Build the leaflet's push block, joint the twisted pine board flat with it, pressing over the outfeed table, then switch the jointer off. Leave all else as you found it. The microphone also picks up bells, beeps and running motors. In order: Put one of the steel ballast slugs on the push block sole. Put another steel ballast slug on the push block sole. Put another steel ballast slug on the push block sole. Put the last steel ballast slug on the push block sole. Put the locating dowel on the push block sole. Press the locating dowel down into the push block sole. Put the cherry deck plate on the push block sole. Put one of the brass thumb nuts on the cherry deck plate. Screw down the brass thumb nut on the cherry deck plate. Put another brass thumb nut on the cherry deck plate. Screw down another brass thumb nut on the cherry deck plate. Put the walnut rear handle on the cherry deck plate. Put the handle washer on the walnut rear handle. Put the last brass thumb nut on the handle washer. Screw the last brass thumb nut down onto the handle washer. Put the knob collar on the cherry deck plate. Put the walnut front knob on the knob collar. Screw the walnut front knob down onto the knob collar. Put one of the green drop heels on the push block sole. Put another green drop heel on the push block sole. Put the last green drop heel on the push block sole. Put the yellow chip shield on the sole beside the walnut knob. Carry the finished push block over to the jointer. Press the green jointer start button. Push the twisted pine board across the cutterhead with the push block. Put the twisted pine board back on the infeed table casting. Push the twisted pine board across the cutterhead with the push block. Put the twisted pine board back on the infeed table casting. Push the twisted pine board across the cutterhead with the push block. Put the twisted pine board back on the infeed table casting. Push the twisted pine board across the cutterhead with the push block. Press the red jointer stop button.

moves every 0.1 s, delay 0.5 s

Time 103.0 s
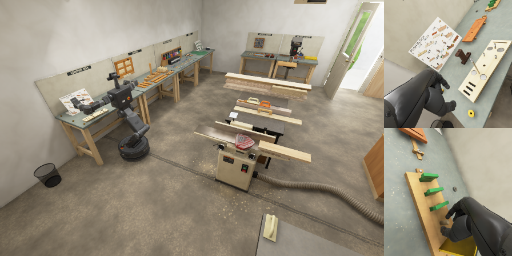C536 R171846999498597525400500492011t515528625i515565625m506544574r490540566l478539560e254783964 L110803774500600500557500418019t515477624i515429625m506457574r490460566l478460559e182762706

Rt500505500i501496500
Rt500505500i501496500
Rt500504498i500496499r500500499
Rt501510496i501490496m500500497r500500497l501501498
Rt501516493i502484493
Rt502517494m500500497r500500497l501500497
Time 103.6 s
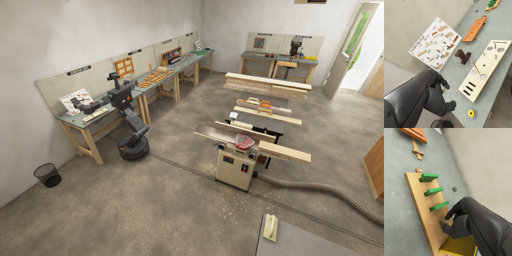C536 R171846999498597525400500492002t515535625i516560625m506544574r490540566l478539560e254783964 L110803774500600500557500418019t515477624i515429625m506457574r490460566l478460559e182762706

Ri503485494m500500497r500500497l501500498
Rm500500497r500500497l500500498
Rm500500497r500500497l500500498
Rm500500497r500500497l500500498
hold
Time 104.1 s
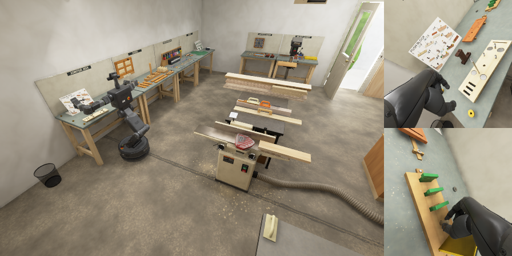C536 R171846999498597525400500492000t515537624i516558625m506544572r490540564l479540558e254783964 L110803774500600500557500418019t515477624i515429625m506457574r490460566l478460559e182762706

Rm500500497r500501497l500501498
hold
Rm500500497l500501498
R500497500
R500491500m500501498r500501499l500501498
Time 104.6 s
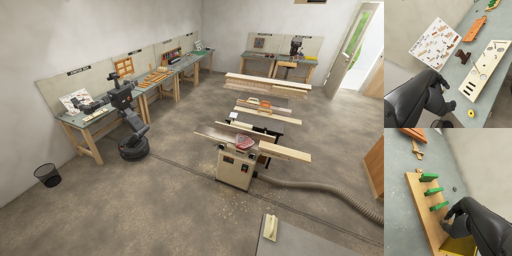C536 R171846999498597525400500492000t515537624i517558625m507544567r490540559l479540554e254783964 L110803774500600500557500418019t515477624i515429625m506457574r490460566l478460559e182762706

R500482500
R500472500500499500500
R499468494500498500500r499502499
R496469483500496500500
R494477469500494500500
R491489456500493500500e514492501
R489497448500492500500e514492500
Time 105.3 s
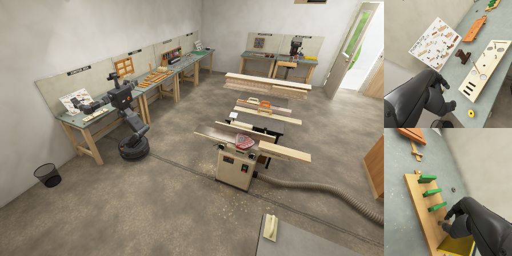C536 R171843999498597525400500492000t515537624i517558625m507545563r490541557l478542551e255782964 L110803775500600500557500418019t515477624i515429625m506457574r490460566l478460559e182762706

R488500445500491500500
R489500445499491500500
R488500443499491500500
R488500443499491500500t503516494
R488499444500491500500
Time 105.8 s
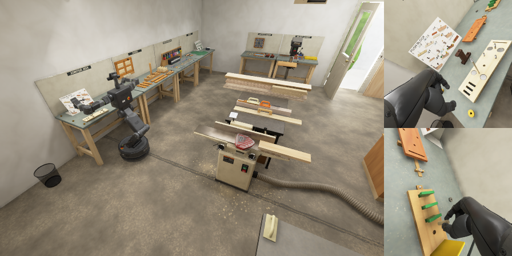C536 R168831999496597525401500485000t515537624i517558625m507545563r490543556l478542551e260777965 L110803774500600500557500418019t515477624i515429625m506457574r490460566l478460559e181762706

R488499444500491500500
R488499445500491500500
R488500445499491500500e486498501
R489500446499491500500e482500500
R489500446499491500500e481501500
